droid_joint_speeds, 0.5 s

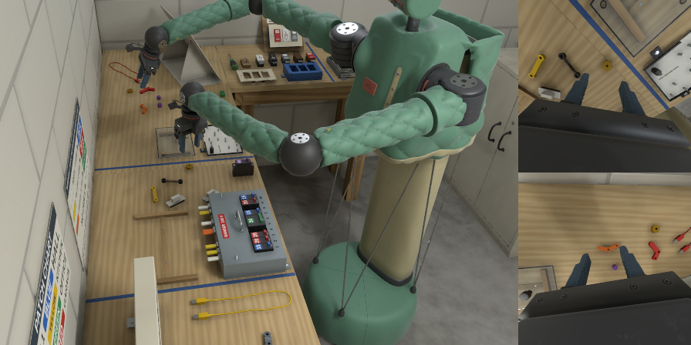R joints 74 92 -80 99 -109 70 23, 647 -827 157, 26 -26 -93, -23 -95 20, 53. L joints 83 -7 -93 81 -100 83 7, 677 -374 106, 6 -6 -100, -99 -15 -5, 56. Torso joints 728. Base. Camera 1388 973 1137, -49 -63 -60, -82 58 5

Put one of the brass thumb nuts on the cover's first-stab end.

[-0.08, -0.04, 0.06, -0.52, 0.18, -0.05, -0.13, 0.51, -0.06, -0.09, -0.05, -0.18, 0.06, 0.05, -0.09, 0.50, 0.000, 0.000, 0.000, 0.002]
